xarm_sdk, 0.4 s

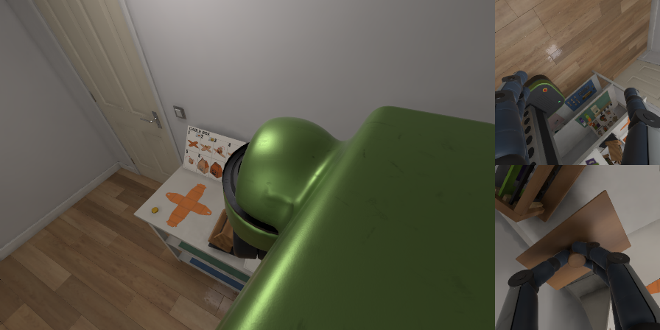R 235 -770 1001, 3 6 -100, 40 91 7, 6, tips 0 -17 144, 12 1 145, -12 10 147. L 370 591 1026, 38 -33 -86, 70 -51 50, 126, tips 0 75 145, 12 -74 147, -12 -74 147. Base. Head -67 46. Camera 65 -74 1816, 28 -64 -72, -92 -40 0
right.set_servo_cartesian([234.7, -769.5, 1000.8, 176.2, 0.5, 156.2])
right.set_gripper_position(39)
right.move_thumb(0.0, -17.3, 143.7)
right.move_index(11.5, 1.5, 145.0)
right.move_middle(-11.5, 9.5, 146.5)
left.set_servo_cartesian([369.6, 591.2, 1026.0, 149.8, 2.1, 52.4])
left.set_gripper_position(850)
left.move_thumb(0.0, 75.1, 145.5)
left.move_index(11.5, -74.1, 146.5)
left.move_middle(-11.5, -74.1, 146.5)
base.move(0.0, 0.0, 0.0)
head.move(-66.6, 45.9)

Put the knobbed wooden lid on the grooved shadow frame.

right.set_servo_cartesian([156.5, -757.0, 1041.2, 176.0, 0.1, 163.5])
right.set_gripper_position(0)
right.move_thumb(0.0, 13.3, 126.8)
right.move_index(11.5, -18.3, 133.1)
right.move_middle(-11.5, -19.4, 129.6)
left.move_thumb(0.0, 75.2, 145.4)
base.move(-0.2, 0.1, 0.0)
